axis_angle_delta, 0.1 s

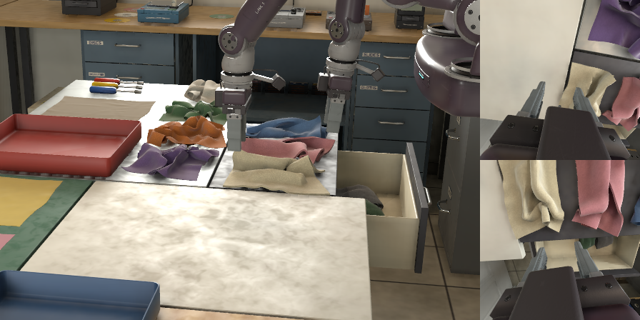R 318 -167 926, 9 0 -100, 10 -99 1, 56. L 523 -2 926, -1 0 -100, -3 -100 0, 57. Base. Camera 339 1555 1456, 11 -93 -34, -99 -12 2

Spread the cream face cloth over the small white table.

right position: 0.6 3.1 -0.7; rotation: 0.73 -0.55 0.41 1.2
left position: 0.5 -1.3 -1.5; rotation: -0.64 -0.77 -0.01 0.4
base: 0.0 0.0 0.0
